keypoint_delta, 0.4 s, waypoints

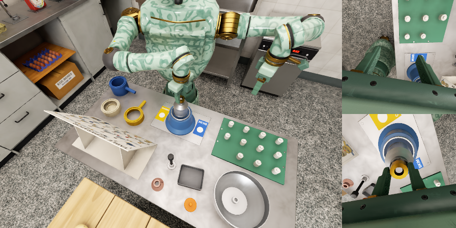R 25 551 470, 1 100 1, 66 -1 75, 35. L 345 476 460, 0 100 0, -65 0 -76, 73. Base. Camera 758, -3 82 57, 100 4 0

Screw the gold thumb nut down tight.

R501500499489500543507501458 L500500500 B500500500
